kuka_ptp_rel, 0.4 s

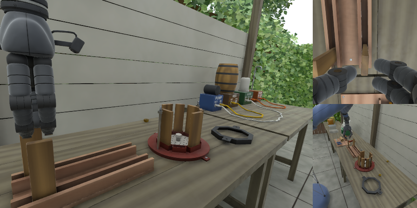R joints -49 143 44 116 -60 21 19, 694 -256 193, -1 0 -100, -79 61 0, 24, tips 0 -24 176, 15 23 178, -15 22 178. Torso joints 642. Base. Camera 409 -43 297, 27 -94 -20, -96 -29 6

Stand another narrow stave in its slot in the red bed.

PTP_REL {A1 -0.89, A2 0.36, A3 -0.43, A4 -0.03, A5 0.54, A6 -1.01, A7 0.20}
GRIP(22.3)
SET_thumb({thumb_x 0.0, thumb_y 1.6, thumb_z -0.6})
SET_index({index_x 0.0, index_y -1.8, index_z -0.5})
SET_middle({middle_x 0.0, middle_y -1.6, middle_z -0.5})
